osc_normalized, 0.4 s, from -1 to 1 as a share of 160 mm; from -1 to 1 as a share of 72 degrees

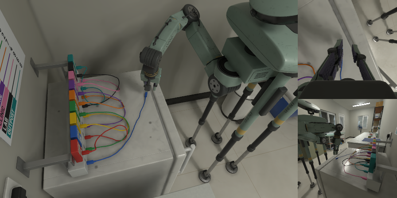R 542 -112 68, -12 -23 -97, -89 45 0, 22. Base. Camera 761 526 821, -20 -59 -78, -96 26 5

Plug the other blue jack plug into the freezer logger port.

[0.081, -0.012, -0.098, 0.000, -0.001, 0.030, 0.63, 0.000, 0.000, 0.000]
